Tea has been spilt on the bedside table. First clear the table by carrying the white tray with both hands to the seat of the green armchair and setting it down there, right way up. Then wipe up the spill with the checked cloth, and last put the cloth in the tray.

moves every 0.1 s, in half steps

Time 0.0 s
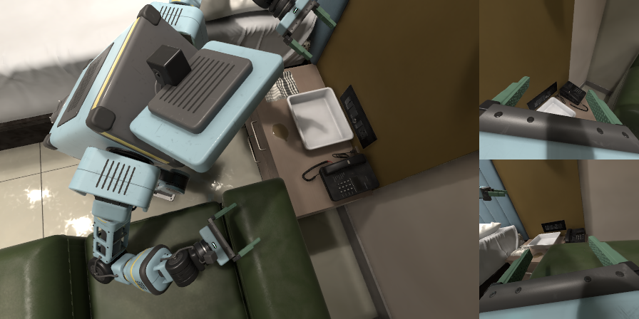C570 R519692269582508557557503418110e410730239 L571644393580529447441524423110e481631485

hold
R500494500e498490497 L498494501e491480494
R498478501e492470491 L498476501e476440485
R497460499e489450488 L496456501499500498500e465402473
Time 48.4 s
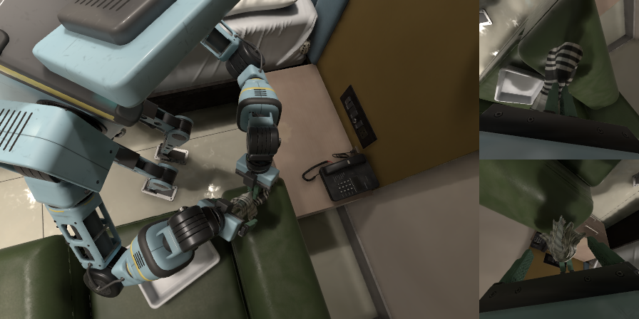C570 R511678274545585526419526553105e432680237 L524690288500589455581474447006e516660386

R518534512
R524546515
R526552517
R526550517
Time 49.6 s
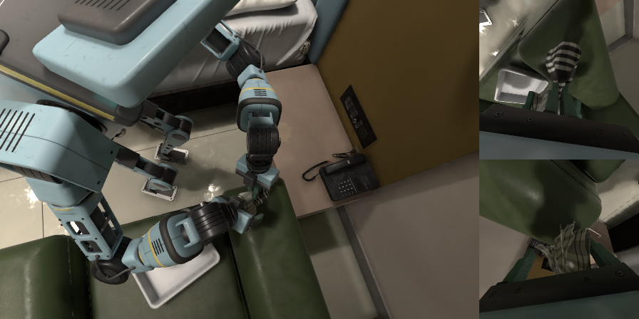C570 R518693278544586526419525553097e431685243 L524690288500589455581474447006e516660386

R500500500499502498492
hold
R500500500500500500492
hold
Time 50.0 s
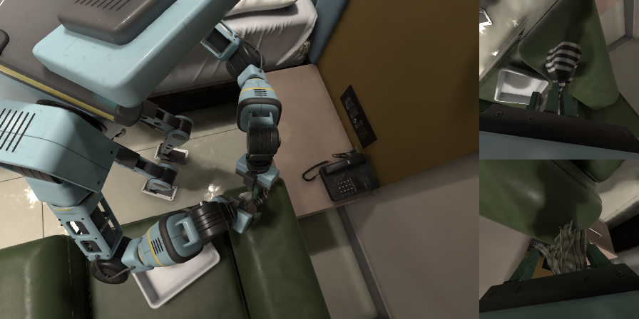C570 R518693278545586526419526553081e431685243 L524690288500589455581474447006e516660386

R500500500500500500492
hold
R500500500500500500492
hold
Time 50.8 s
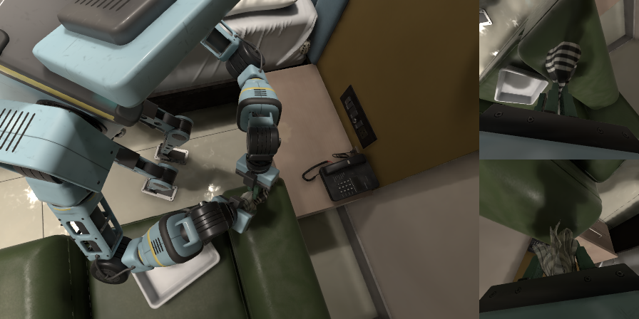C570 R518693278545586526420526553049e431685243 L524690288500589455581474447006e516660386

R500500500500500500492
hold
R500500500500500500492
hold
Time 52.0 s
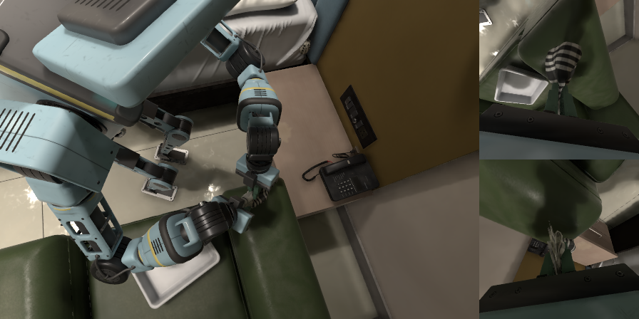C570 R518693278545586526420526553009e431685243 L524690288500589455581474447006e516660386

hold
hold
R500500500500500500497
R500500500500500500497
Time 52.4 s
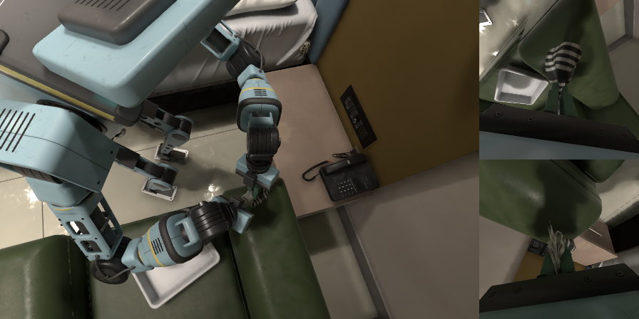C570 R518693278545586526420526553009e431685243 L524690288500589455581474447006e516660386

R500500500500500500497
R500500500500500500497
R500500500500500500497 L500500500500500500540
R500500500500500500497 L500500500500500500540
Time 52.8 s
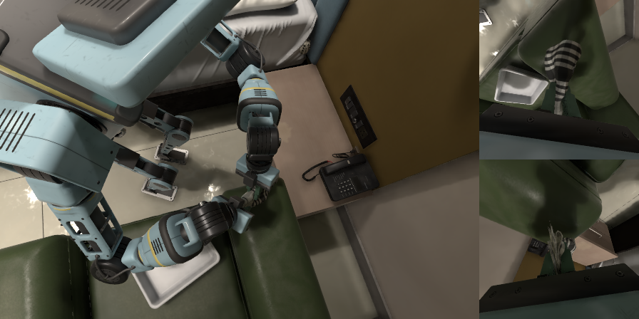C570 R518693278545586526420526553008e431685243 L524690288500589455581474447021e516660386

R500500500500500500497 L500500500500500500540
L500500500500500500532
R500500500500498500497
hold
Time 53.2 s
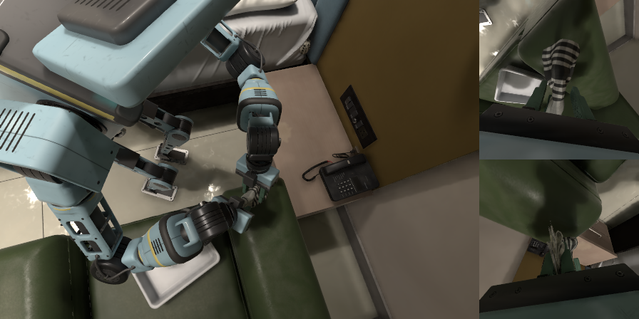C570 R518693278545586526419526553008e431685243 L524690288500589455581474447046e516660386

hold
hold
hold
hold
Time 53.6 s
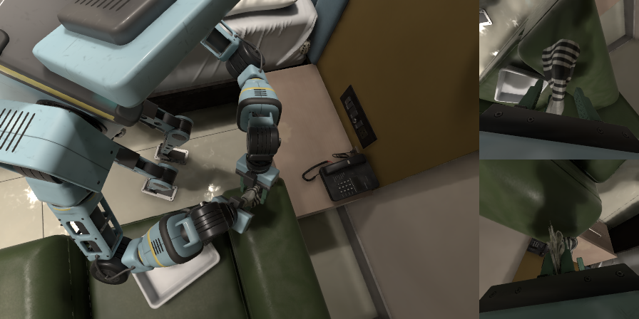C570 R518693278545586526419526553008e431685243 L524690288500589455581474447060e516660386

hold
hold
L501498502
R496498493498502501500 L499490506
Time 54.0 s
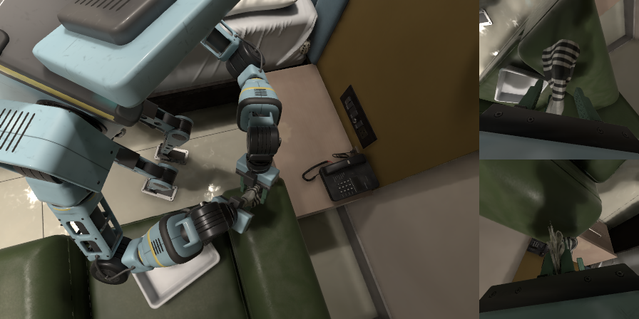C570 R518693278544586526419526553008e431685243 L524689288500589455581474447060e516660387

R487498485497506502500 L499478510
R472496469493508504500 L502468518
R456496453489510505500 L505460525
R441496438487512506497 L510460537
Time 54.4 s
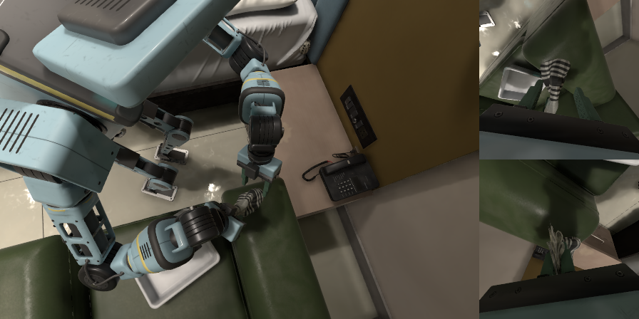C570 R512692272544588519422527556008e426683240 L524683292500589455581474447060e518659389

R430498432487512506500 L517464544
R423506432490512507500 L529472553
R421514433490510507497 L536480560
R423524436490508507500 L536486558
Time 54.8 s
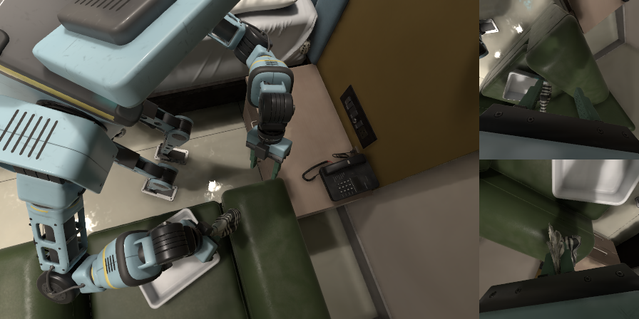C570 R494693255540591507426528561007e407677235 L531676305500589455581473447060e521657399

R423532439491510504500 L531488549
R421540444491510504500 L523492535
R420546450489510505500 L515496522
R418548454490510507500 L507498510
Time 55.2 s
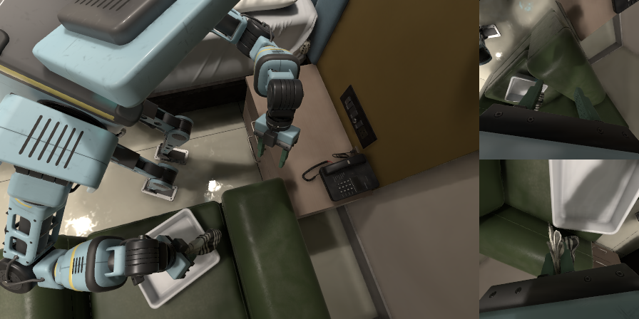C570 R476702243537593498429530563007e384673241 L536675312500589455581473447060e523657405

R415548460492510506500
R417550467491510504500
R422554473491510504500
R433562480492508506500
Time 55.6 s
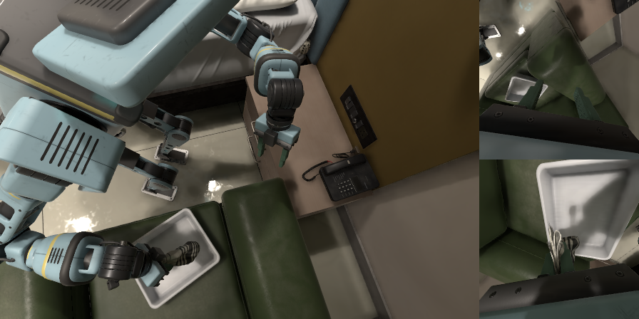C570 R459714237534594489432532566007e366669255 L535675312500589455581474447060e523657406

R451568485495506503500
R470572491e482500534
R485576496498502501500e496508522
R496578498e507518517
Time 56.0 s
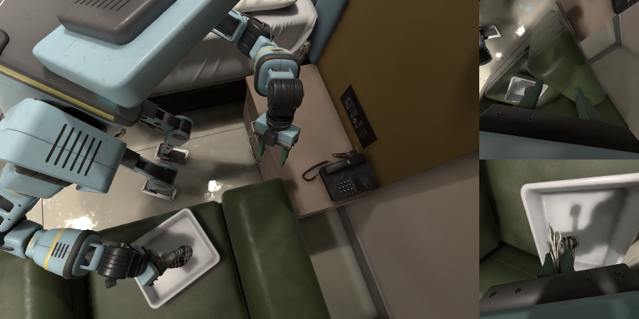C570 R453730235532594487433532567007e361669263 L535675312500589455581473447060e523657406

R500574500e511522517
R500566500e511522517
R500556500e511518512
R503540501 L500500500
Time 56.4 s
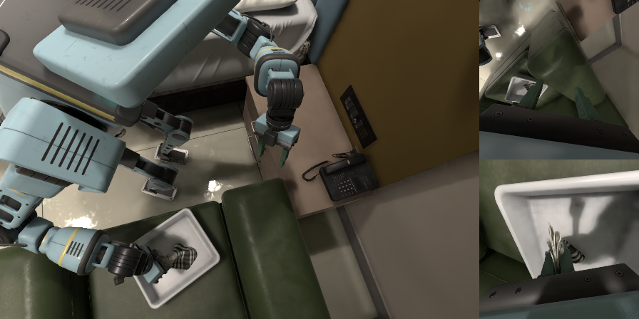C570 R453744235532594487433532567007e364674266 L535675312500589455581474447060e523657406

R501526502
R500512500
hold
hold
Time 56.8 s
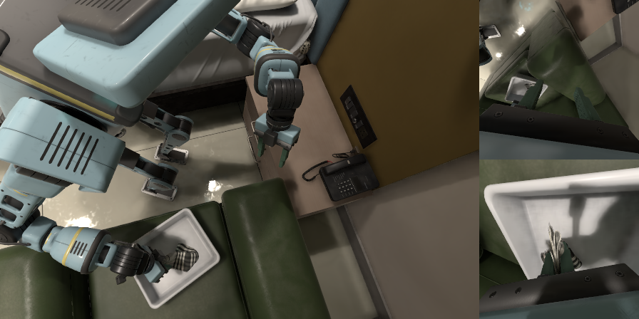C570 R453746235532594487433532567007e365675267 L535675312500589455581473447060e523657406

hold
hold
hold
hold
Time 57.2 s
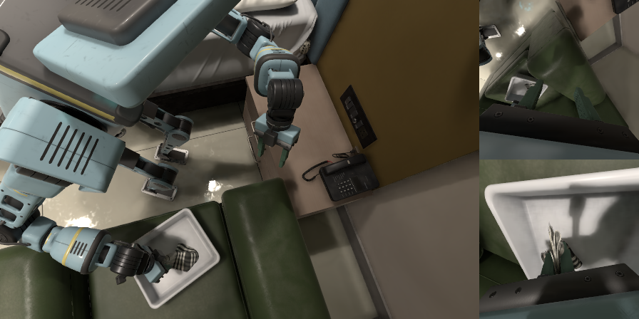C570 R453746235532594487433532567007e365675267 L535675312500589455581474447060e523657406

hold
hold
hold
hold
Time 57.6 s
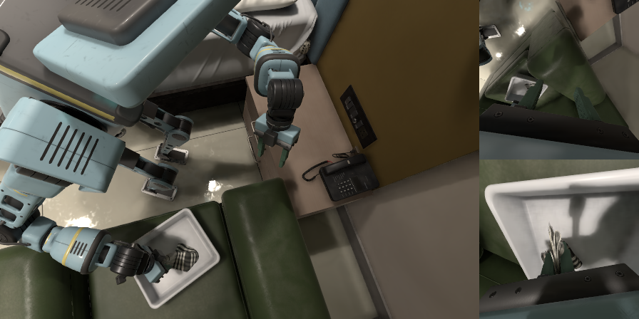C570 R453746235532594487433532567007e365675267 L535675312500589455581474447060e523657406

hold
R500500500499500498540
R500500500499500498540
R500500500500500500540
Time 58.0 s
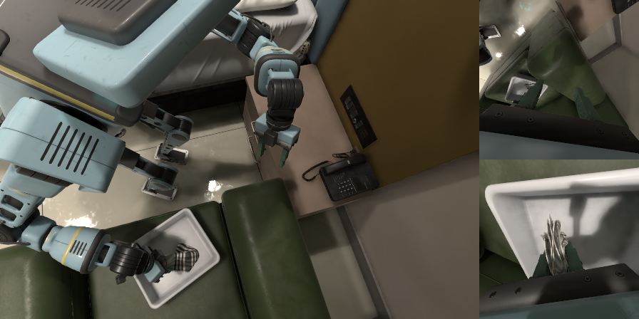C570 R453746235533594486433533567025e365675268 L535675312500589455581474447060e523657406

R500500500500500500535
hold
hold
hold
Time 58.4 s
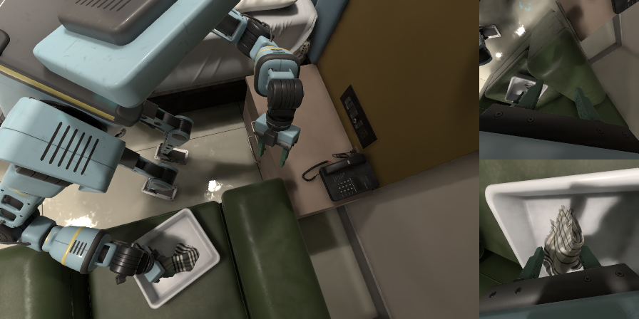C570 R453746235533593486433533567060e365675268 L535675312500589455581474447060e523657406

hold
hold
R500498500
R499494498
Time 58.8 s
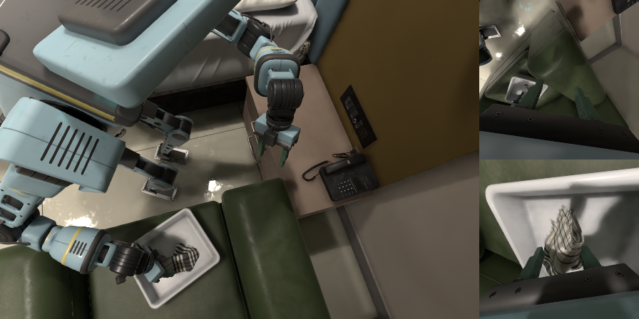C570 R453746235533594486433533567060e365675268 L535675312500589455581474447060e523657406

R497488499
R496474498
R491456494
R487442492e480470482
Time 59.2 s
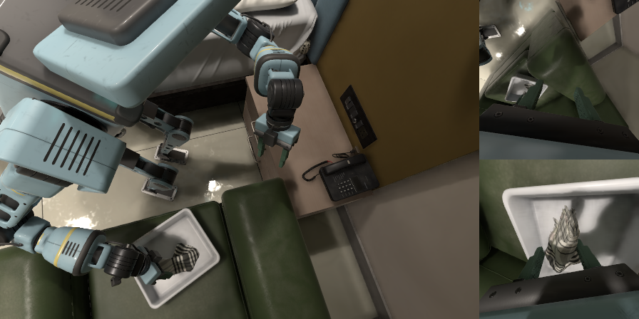C570 R452740234533594486433533567060e363673267 L536675312500589455581474447060e523657406

R487430492e478464478 Le502494503
R486426490
R486430490
R488442493
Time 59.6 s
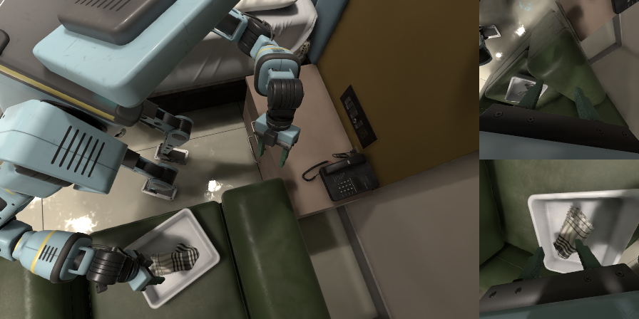C570 R449725232533593486433533567060e358665263 L535675312500589455581473447060e523656406

R492460496
R496478498
R499492498
hold
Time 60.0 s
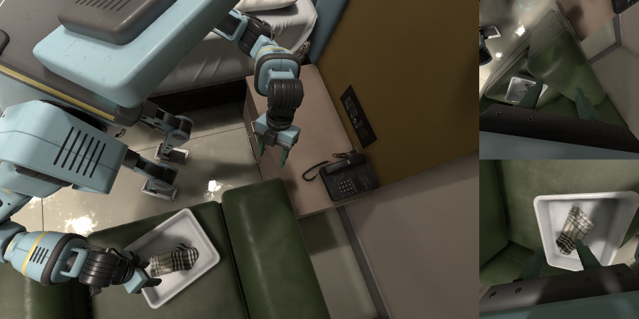C570 R448719231533593486433533567060e356663263 L535675312500589455581474447060e523656406

hold
hold
hold
hold
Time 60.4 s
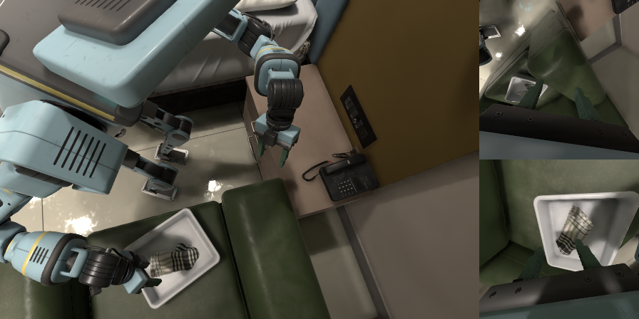C570 R448719231533593486433533567060e356663263 L535675312500589455581474447060e523656406

hold
hold
hold
hold
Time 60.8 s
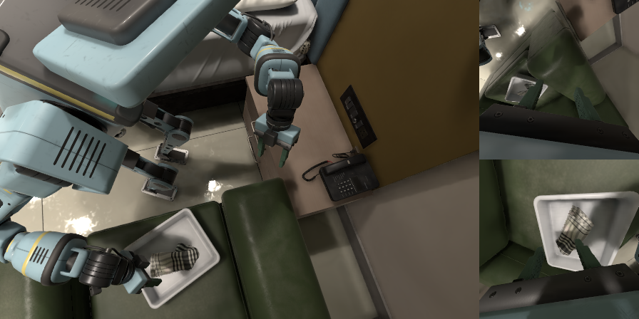C570 R448719231533593486433533567060e356663263 L535675312500589455581474447060e523656406

hold
hold
hold
hold
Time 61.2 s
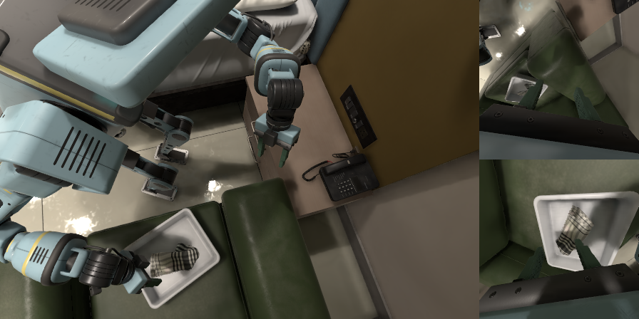C570 R448719231533593486433533567060e356663263 L535675312500589455581474447060e523656406

hold
hold
hold
hold
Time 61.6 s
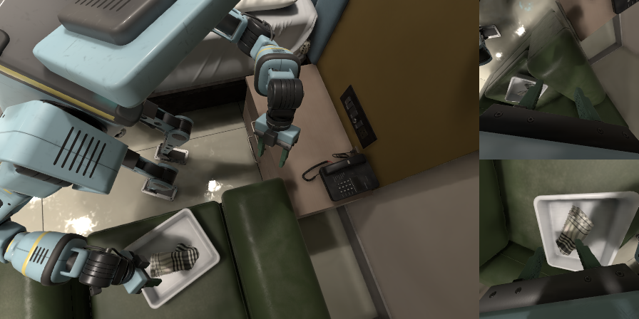C570 R448719231533593486433533567060e356663263 L535675312500589455581474447060e523656406

done
